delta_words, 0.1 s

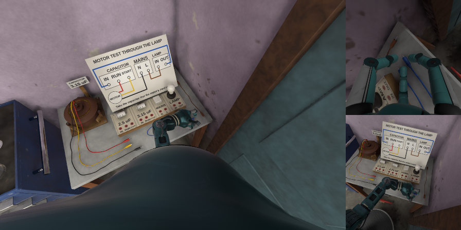R 106 779 417, 53 76 39, -61 65 -44, 28, tips 0 -23 152, 19 11 153, -19 11 153. Camera 818, 0 87 49, 100 0 0

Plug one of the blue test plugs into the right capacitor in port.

R down 3 away 4 open 1t500500500i500501500m500501500
